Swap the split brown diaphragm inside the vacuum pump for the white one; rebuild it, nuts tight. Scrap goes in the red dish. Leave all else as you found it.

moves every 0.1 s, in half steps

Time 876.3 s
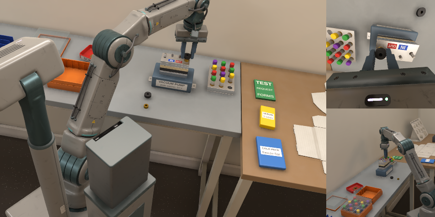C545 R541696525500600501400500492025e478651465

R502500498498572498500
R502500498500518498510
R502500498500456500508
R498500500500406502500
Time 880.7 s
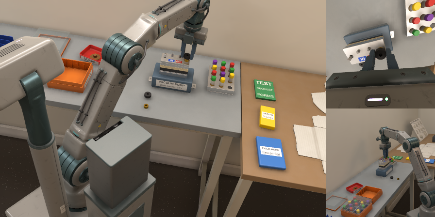C545 R541696525500600501595501470025e486649458

R502500496498610498500
R502500496498610498500
R502500496498610498500
R502500496498610498500
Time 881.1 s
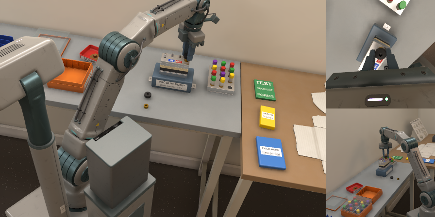C545 R541696525499600501536501407025e483649460

R502500496498610498500e493502507
R500500496498610498500
R500498496498608498500
R500498498498596498500
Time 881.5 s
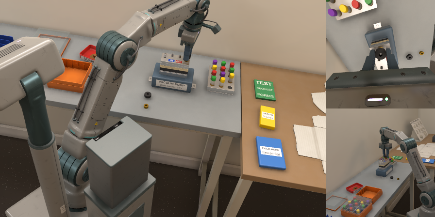C545 R541696525500600501460501408025e481649461

R500498498498582498500
R500498498498566500500
R500498498498548500500
R500498498498528500500
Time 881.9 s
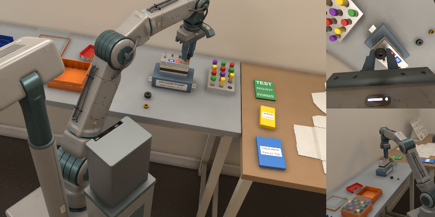C545 R541696524500600501428500431025e480650463

hold
hold
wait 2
R500498498500502500514
hold
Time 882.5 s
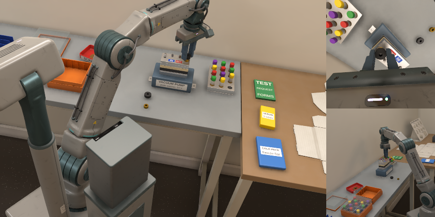C545 R541696524500600500424500435037e480650463

hold
hold
R500494500
R500480500
